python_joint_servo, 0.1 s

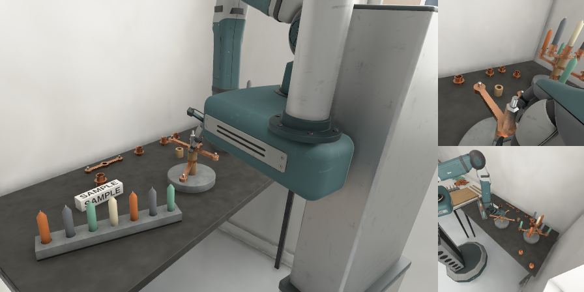R joints 11 64 119 -48 42, 552 -60 905, 32 35 -88, 73 -69 0, 26, tips 15 19 124, 15 75 126, 6 44 73. Torso joints 841. Base. Camera -275 479 1342, 72 -57 -40, -60 -80 7
arm.servo_j([0.190, 1.121, 2.076, -0.844, 0.735])
arm.gripper.move(0.026)
arm.move_thumb(0.015, 0.019, 0.124)
arm.move_index(0.015, 0.075, 0.126)
arm.move_middle(0.006, 0.044, 0.073)
torso.move(0.841)
base.move(0.000, 0.000, 0.000)

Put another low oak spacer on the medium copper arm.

arm.servo_j([0.192, 1.115, 2.082, -0.844, 0.733])
arm.gripper.move(0.027)
arm.move_thumb(0.015, 0.017, 0.124)
arm.move_index(0.015, 0.077, 0.126)
arm.move_middle(0.006, 0.043, 0.075)
